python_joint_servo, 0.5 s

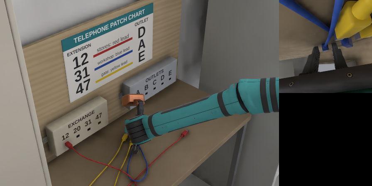R joints -37 11 113 -66 58 111, 727 279 16, 67 -47 -58, 57 82 0, 28. Camera -180 904 955, 67 -46 -58, -57 -82 0
arm.servo_j([-0.638, 0.193, 1.965, -1.161, 1.004, 1.932])
arm.gripper.move(0.028)

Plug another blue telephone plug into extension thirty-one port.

arm.servo_j([-0.637, 0.192, 1.966, -1.161, 1.004, 1.931])
arm.gripper.move(0.000)
